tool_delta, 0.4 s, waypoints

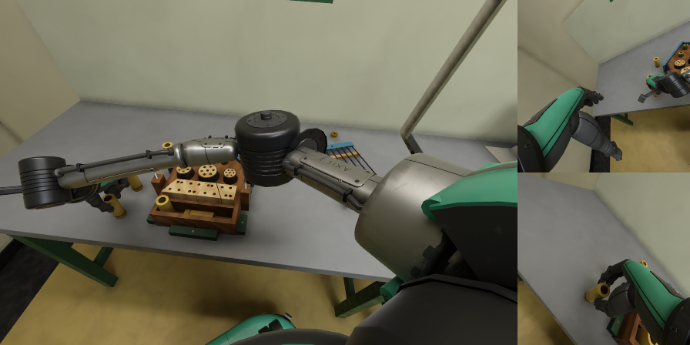R -343 440 290, -3 100 0, -23 -1 97, 23, tips 15 28 124, 24 67 125, 7 66 126, -11 43 57, -22 42 52. L -464 108 90, 0 100 0, 32 0 -95, 96, tips 15 12 123, 21 -106 124, 4 -106 125, -13 -107 122, -28 -104 102. Base. Head -28 43. Camera 505, 3 74 67, 100 -4 0

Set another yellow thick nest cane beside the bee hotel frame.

R500500500500500500504t500498500i500501500m500503500r500500500l501500500 L500500500 B500500500
